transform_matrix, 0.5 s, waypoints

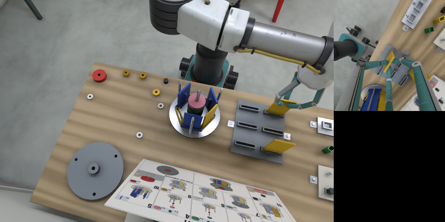R 370 294 108, 0 0 -100, 99 11 0, 10, tips 0 -9 199, 11 5 200, -12 6 200. Camera 782 75 738, -37 -17 -91, -35 94 -3
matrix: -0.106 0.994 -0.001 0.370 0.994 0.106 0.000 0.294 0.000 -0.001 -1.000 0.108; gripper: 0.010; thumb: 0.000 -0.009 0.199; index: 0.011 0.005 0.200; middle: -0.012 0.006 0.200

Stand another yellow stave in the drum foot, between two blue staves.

matrix: -0.106 0.994 -0.001 0.368 0.994 0.106 0.000 0.288 0.000 -0.001 -1.000 0.171; gripper: 0.000; thumb: 0.000 0.002 0.196; index: 0.008 -0.003 0.198; middle: -0.009 -0.003 0.198
